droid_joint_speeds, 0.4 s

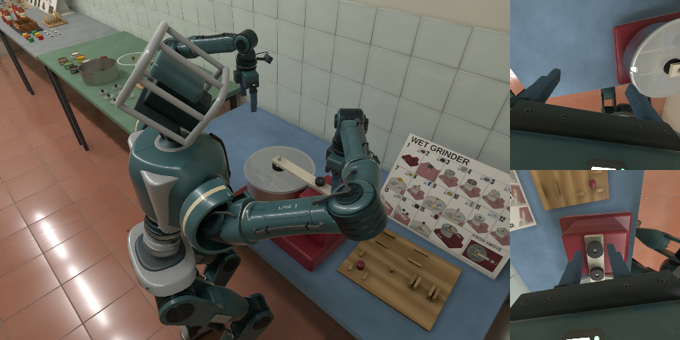R joints 132 47 -116 110 117 -87 122, 411 -208 289, 1 0 -100, -92 -39 -1, 41. L joints 134 57 -105 112 121 -103 45, 364 248 355, -1 1 -100, -18 -98 0, 110. Torso joints 327. Base. Camera -117 -727 952, 34 68 -65, 88 -48 -4

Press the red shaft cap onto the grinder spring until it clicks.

[-0.07, 0.19, 0.07, -0.09, -0.11, -0.15, -0.86, 0.69, 0.00, 0.00, 0.00, 0.00, 0.00, 0.00, 0.00, 0.00, 0.000, 0.000, 0.000, 0.000]
